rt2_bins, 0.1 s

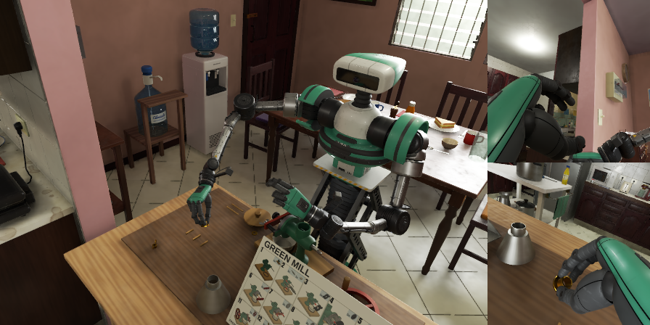R 626 -233 148, 20 45 -87, 94 15 30, 11, tips 16 34 124, 24 59 125, 6 60 125, -10 43 56, -22 42 51. L 493 -22 347, 0 -99 -15, -54 13 -83, 47, tips 14 -16 125, 24 -78 126, 6 -78 126, -10 -40 66, -21 -39 60. Base. Camera 1264 553 1026, -62 -58 -52, -70 71 4

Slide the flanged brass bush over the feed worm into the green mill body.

0 124 131 135 139 127 121 255 128 128 128 128 128 128 128 128 128 128 128 128 128 128 128 126 139 130 117 122 133 130 128 128 128 128 128 128 128 128 128 128 128 128 128 128 128 128 128 128
